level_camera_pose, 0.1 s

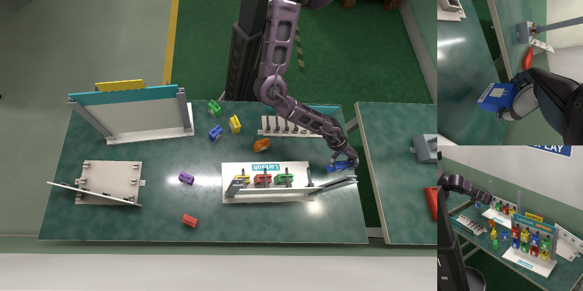R 510 825 229, 4 82 -57, 100 0 7, 49, tips 12 8 104, 18 69 105, 3 70 105, -10 66 102, -23 66 92. Base. Camera 920, 4 94 34, 100 -4 0
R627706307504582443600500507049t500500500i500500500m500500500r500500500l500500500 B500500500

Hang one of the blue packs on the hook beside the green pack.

R617704307504582443600500507034t500508499i500496500m500497499
